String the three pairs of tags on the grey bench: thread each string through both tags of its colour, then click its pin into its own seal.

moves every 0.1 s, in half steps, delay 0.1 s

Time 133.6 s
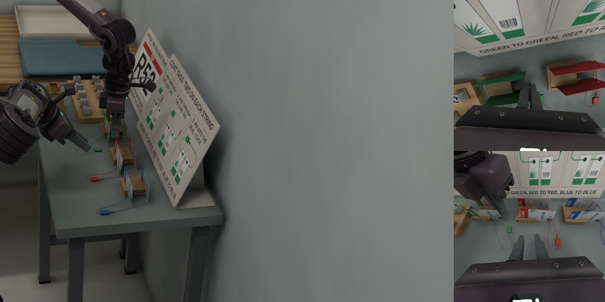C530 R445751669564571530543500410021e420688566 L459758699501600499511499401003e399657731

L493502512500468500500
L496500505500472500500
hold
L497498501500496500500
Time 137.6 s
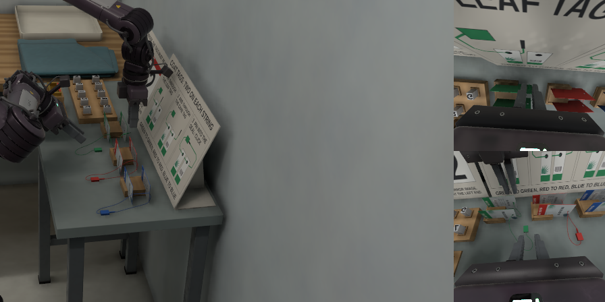C530 R440754684567571523532500405021e420698585 L470754704500600499530500405011e402659720

R516512515 L492536499
R518510509 L488516497
R513506505 L489502496
R504502501
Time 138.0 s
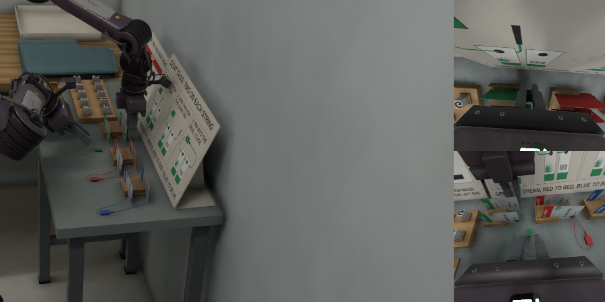C530 R444756687567571522531500405021e419699587 L469759704500600500530500405011e402662720

hold
hold
L496498500500500500497
hold
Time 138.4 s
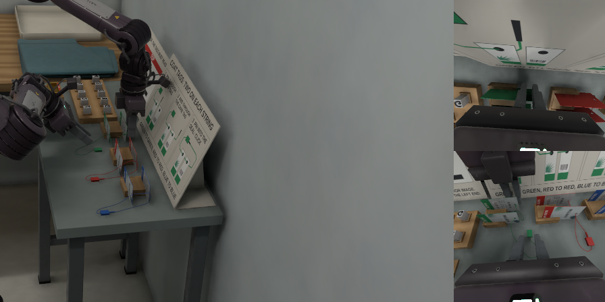C530 R444756687567571522531500405021e419699587 L469759704500600500530500405011e402662720

hold
hold
L496498500501500498497
hold
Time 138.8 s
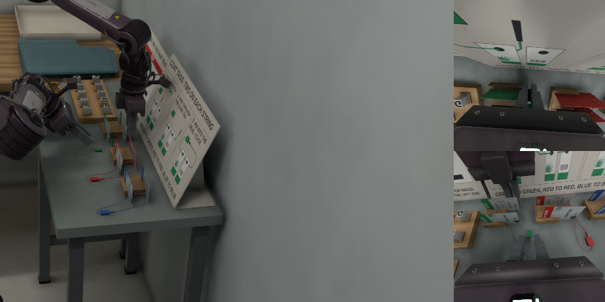C530 R444756687567571522531500405021e419699587 L469759704500600500530500405003e401662721

hold
hold
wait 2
R507508503 L505498504
R515518506 L512496507
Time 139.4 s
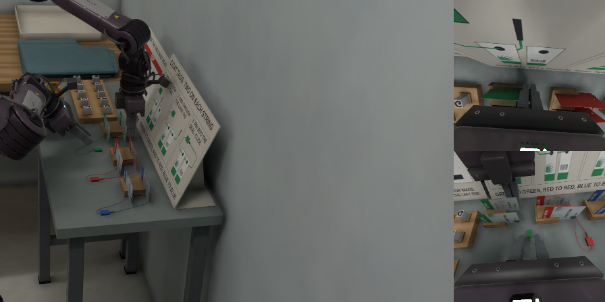C530 R444757687567571522531500405021e419699588 L469759704501600500530500405003e402662719

R521522506 L516494515
R523524507 L510494523
R519518507 L499494536
R513512505 L488494547e497492529
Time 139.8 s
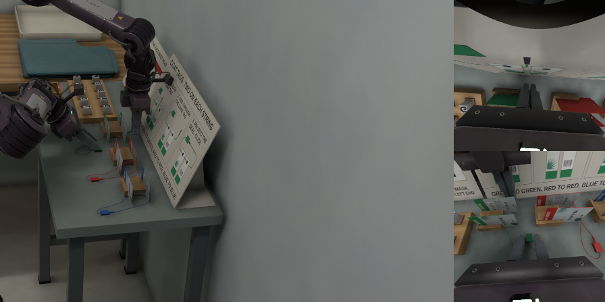C530 R449762688567571522531500405021e420699590 L473759708500600500530500404003e402663717

R506506502 L478494556
R500502500500502500479 L474494561
L472494564
L474494561499502502500
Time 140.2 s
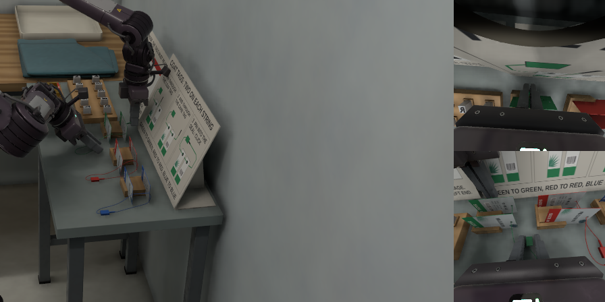C530 R451763689567571521530500405021e420699590 L469758721501600500530500405003e399660730

L478492549499512502500
L483488532500526500500
L489482506501552498500
L496478483502578501500e509472488
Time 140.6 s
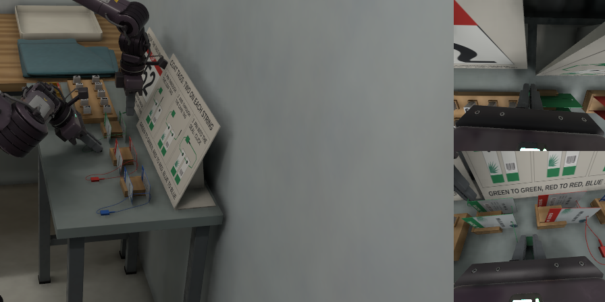C530 R451763689567571521530500405013e420699590 L465756730500600499515499401003e396656737

Re502496505 L504478463502596501500e516468470
R497498497 L509478452500606500500
R491496496 L511484446500608500500
R478496496 L510494444503608499500e515504457
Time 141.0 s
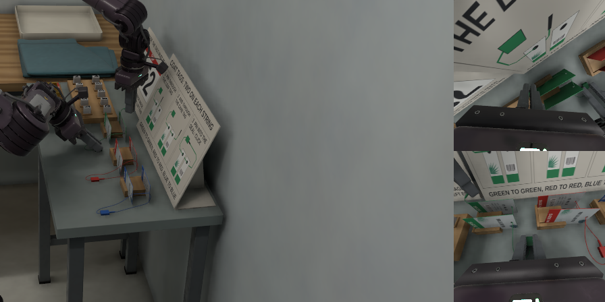C530 R450763689567571521530500405013e420698591 L467752722500600499443500418003e399650731

R470492494 L512494442501608498500e515512457
R466498493 L514498443500608500500e515516446
R472504495 L514500443500608500500e517516440
R484506498 L512502442500608500500e511520440
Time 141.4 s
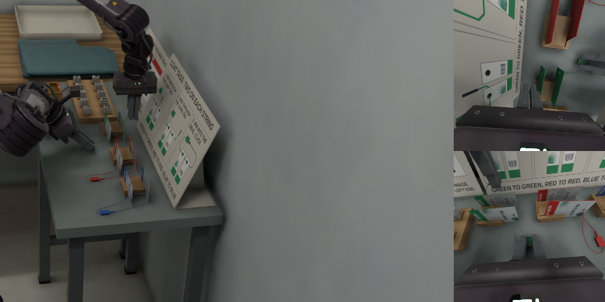C530 R444763688567571521530500405013e420698590 L471751710500600500401500487003e402651721

R492504499500502500500 L512506449501608498500e512522444
R496502499 L508512454501608498500e508524447
L499514461501606498500e506522464
L487514467501600498500e502514484
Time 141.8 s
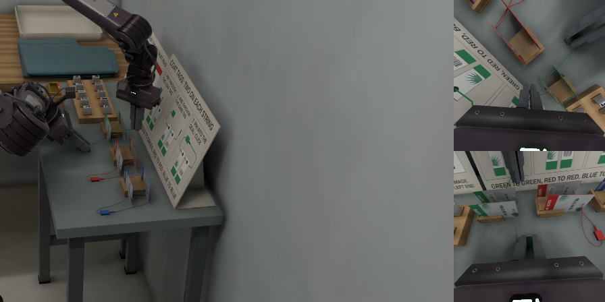C530 R443763687567571521529500404013e420698591 L473753698500600500423500564003e404655712

L473516476501580498500e500498511
L457514483500558500500
L448512485500532500500
L444508484
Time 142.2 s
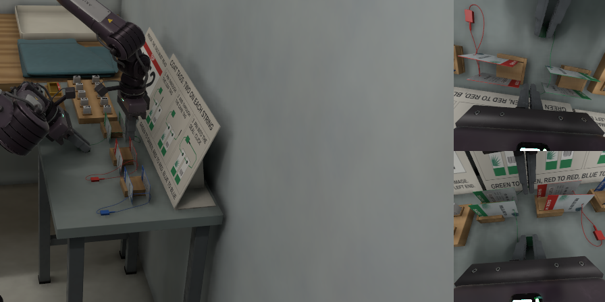C530 R443763687567571521529500404013e420698591 L467757693500600500468500595003e403652718

L438508482
L439508486
L444516490
L453524494
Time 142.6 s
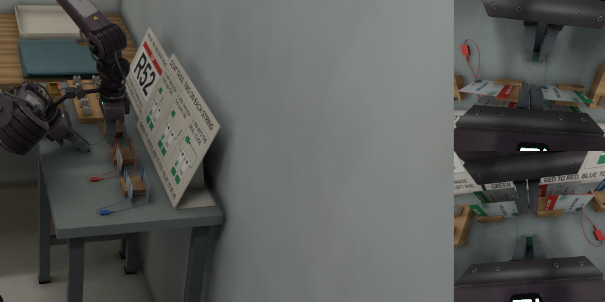C530 R443763687568571521529500404013e420698591 L454759690501600500470500595003e400651727

L468524498499500502500
L484520498
L492514499
L496508499500502500512
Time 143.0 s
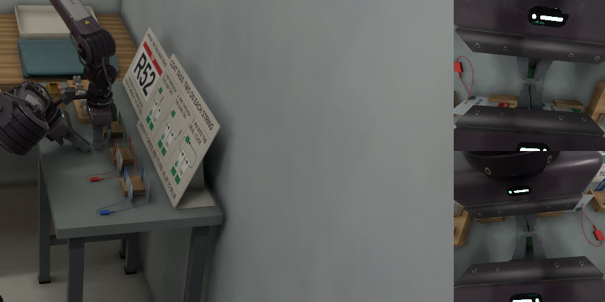C530 R443763687567571521529500404013e420698591 L448765689500600500470500595003e400654728

hold
hold
hold
hold
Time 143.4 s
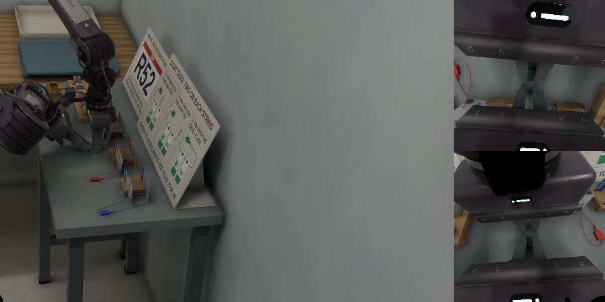C530 R443763687567571521529500404013e420698591 L448765689500600500470500596015e400654728

L500494500
L506492502
L517494507
L526498510
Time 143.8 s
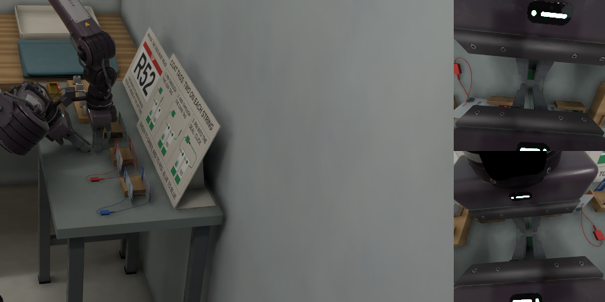C530 R443763687567571521529500404013e420698591 L450764690500600500470500595015e400654728

L519498507
hold
hold
hold
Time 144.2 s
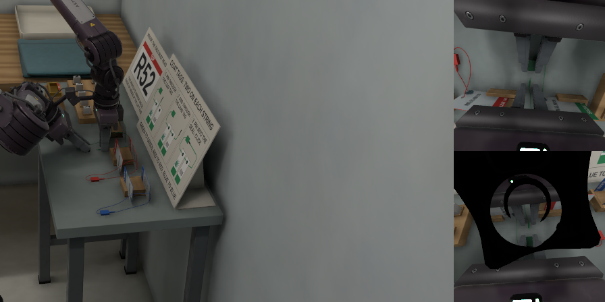C530 R443763687567571521529500404013e420698591 L453764691500600500470500596015e401654726

hold
L500502500500500500497
L503506499
L501506498
L498504499
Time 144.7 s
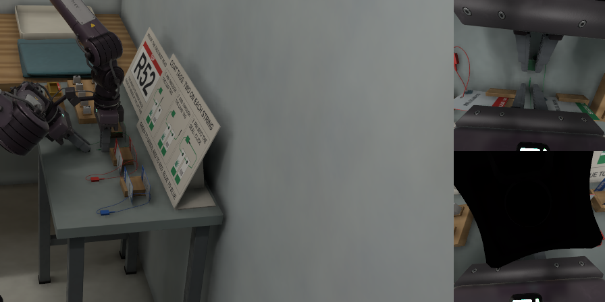C530 R443763687567571521529500404013e420698591 L454765691500600500470500596012e401655725

hold
L497502501500500500497
hold
L498502499501498498497
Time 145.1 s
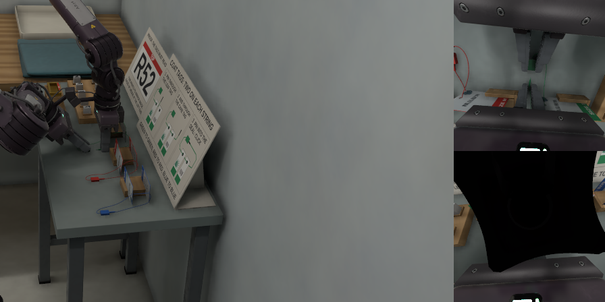C530 R443763687567571521529500404013e420698591 L454765691500600500470500596008e401655725

hold
hold
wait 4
L494500498
L488498497
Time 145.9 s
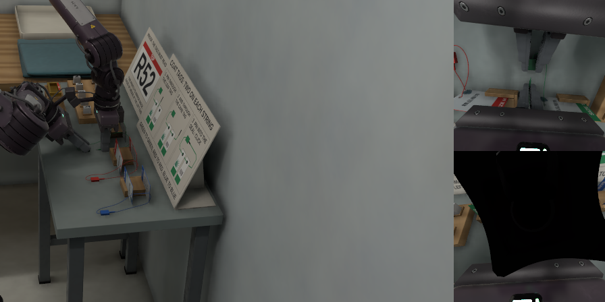C530 R443763687567571521529500404013e420698591 L454765691501600500470500595003e401655726

L484498496
L486498497
L490498498
hold
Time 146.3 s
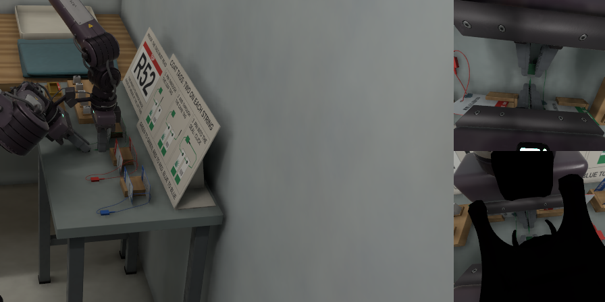C530 R443763687567571521529500404013e420698591 L451765690501600500470500595003e400654727

hold
L498498499
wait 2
L496498499
L494498498
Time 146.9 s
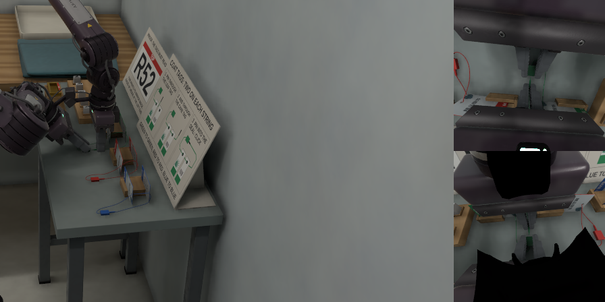C530 R443763687567571521529500404013e420698591 L451765690501600500470500595003e400654727

L492498499
L490498498
L491498496
L491498496
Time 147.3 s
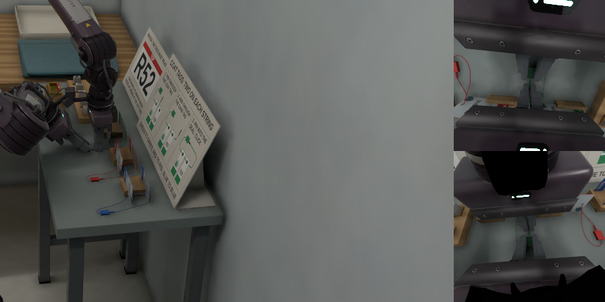C530 R443763687567571521529500404013e420698591 L449765689501600500470500595003e400654728

L488498497
L488500497
L486500497
L484500496
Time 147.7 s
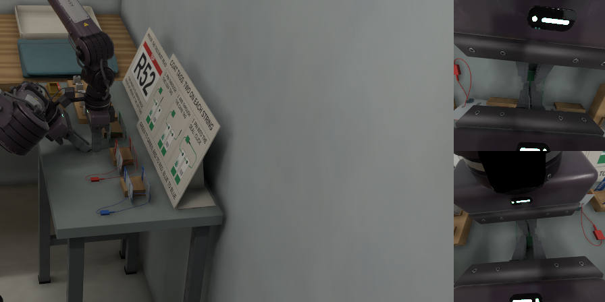C530 R442763687567571521529500404013e420698591 L448765689501600500469500595003e400654729

L485500494499502502500
L489500496
L497500497
L504500500
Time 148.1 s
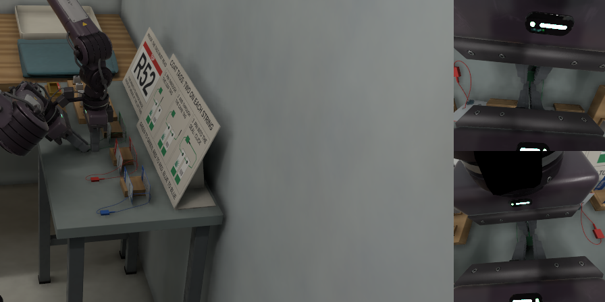C530 R442763687567571521529500404013e420698591 L447765689501600500470500595003e400654729

L508500501
L509500504
hold
hold
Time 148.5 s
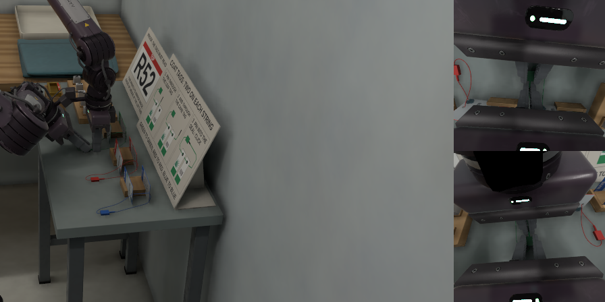C530 R443763687568571521529500404013e420698591 L448765689500600500470500596003e400654728

hold
hold
L498500499e500494496
R496502500500498500515 L494500500501500498508
R496502500500498500508 L492500499500500500500
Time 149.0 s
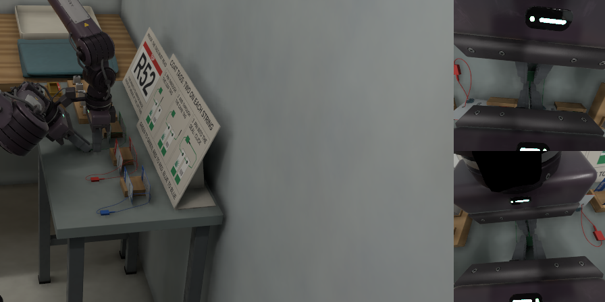C530 R443763687568571521529500404013e420698591 L448765689501600500470500595003e400653728

hold
hold
R497496497 L497494501
R487482495 L500476500
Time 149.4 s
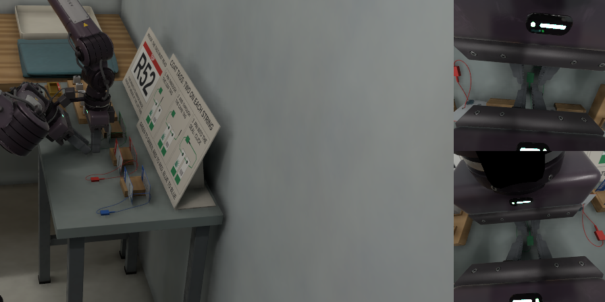C530 R443764687567571521530500405028e420698591 L448765689500600500470500595011e400653729

R478464491 L504454501
R478456480 L506434502
R487454469499498502500 L503424503500498500500
R509460456498496506500 L489432517500490500500
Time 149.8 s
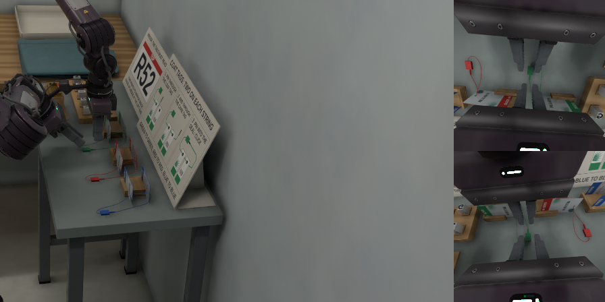C530 R439755683566571522531500405021e419699584 L449752690500600500470500595011e399645731

R528472447497494507500 L473444530500482500500
R534476442498492506500 L459456544500474500500
R536474443498492506500 L449464553500468500500
R536474441495492507500e436530451 L445466556499466502500
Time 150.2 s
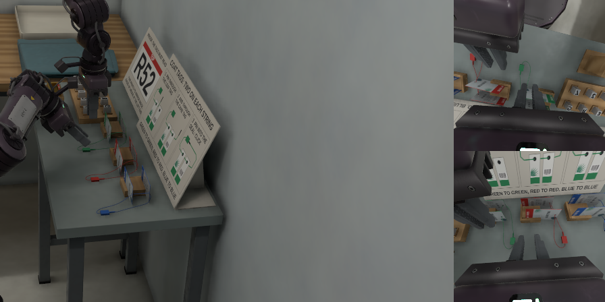C530 R446749671561575524536500407021e409703568 L441742699501600500452501588011e391640744

R535474441495492507500 L446466554499466502500
R536472441498494506500 L447468552500468500500
R539474440498494506500 L450470549500470500500e452484545
R539474440498494506500 L462476536499476502500
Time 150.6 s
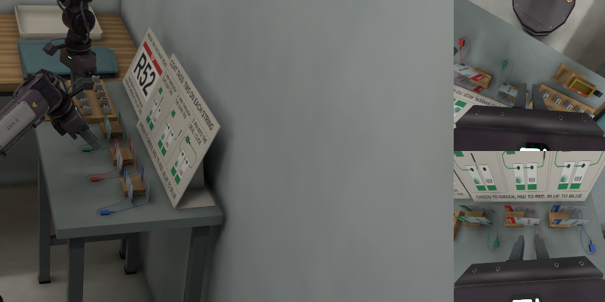C530 R454743658555579526542500409021e394711563 L429734710501600499432501573011e379636757

R536476441498494506500 L474484526499484502500
R528482453496496505500 L486492514502492501500
R519486469496498505500
R510492485
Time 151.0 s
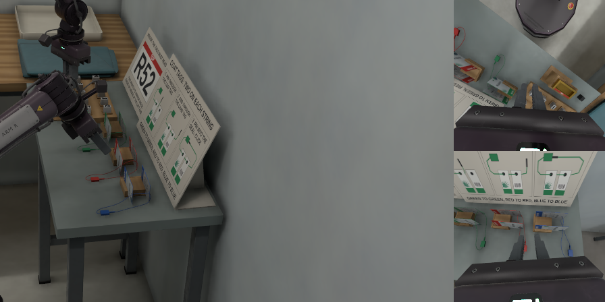C530 R460739647551582526546500411021e388716569 L426732714501600500426500568011e375635760

hold
R498498499
hold
R498498499
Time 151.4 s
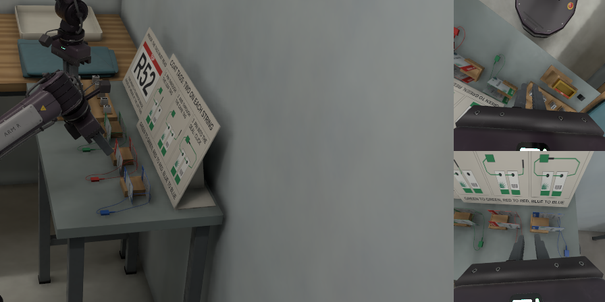C530 R461739647551582526546500411021e388716570 L426732714500600500426500568011e376635760

hold
hold
hold
hold
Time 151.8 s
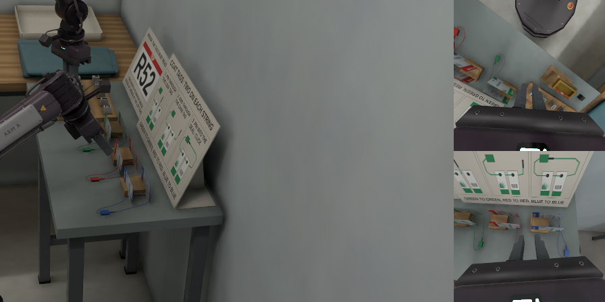C530 R461739647551582526545500411021e388716570 L426732714500600500426500568011e376635760

hold
hold
hold
hold
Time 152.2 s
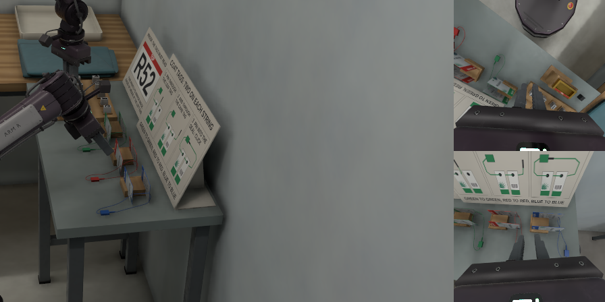C530 R461739647551582526545500411021e388716570 L426732714500600500426500568011e376635760

done
